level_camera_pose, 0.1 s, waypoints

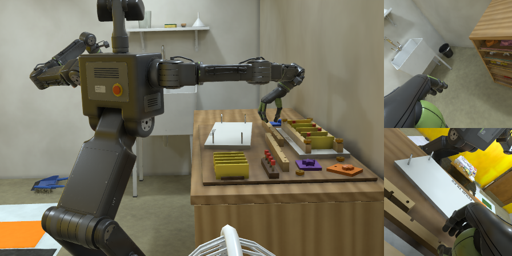R 326 365 1848, 0 100 -1, -100 0 -8, 23, tips 15 28 124, 21 66 125, 4 66 125, -12 67 122, -28 69 109. L -442 208 2280, 0 100 0, -51 0 -86, 96, tips 15 12 123, 21 -106 124, 4 -106 125, -13 -107 122, -28 -104 102. Base. Camera 445, -1 21 98, 100 3 0
R581591712500600499400500492023t500500500i500500500m500500500r500500500l500500500 L389552820500600500449500414096t500500500i500500500m500500500r500500500l500500500 B500500500

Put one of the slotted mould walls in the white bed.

R581592712500600499400500492023t500500499i500501500m500499500r500501500l501500500
